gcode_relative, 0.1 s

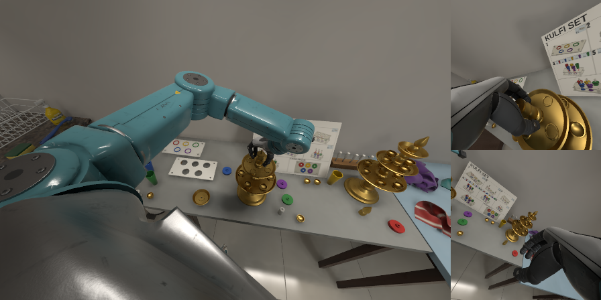R 409 -353 417, 1 0 -100, 98 20 1, 30, tips 15 25 124, 24 70 125, 6 70 125. L 471 186 256, 0 0 -100, -26 -96 0, 39, tips 15 -19 125, 24 -73 125, 7 -74 125. Base. Head 39 46. Camera 90 51 699, 55 44 -72, 63 -78 0

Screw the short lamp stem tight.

T1 G91 G1 X0.0 Y0.0 Z0.0 A0.0 B0.0 C0.0 S30.3
T2 G91 G1 X0.3 Y-0.1 Z-0.2 A0.0 B0.0 C0.0 S32.6
T2 M100 (thumb) 0.0 -3.9 0.0
T2 M100 (index) 0.0 3.1 0.0
T2 M100 (middle) 0.0 3.1 0.0
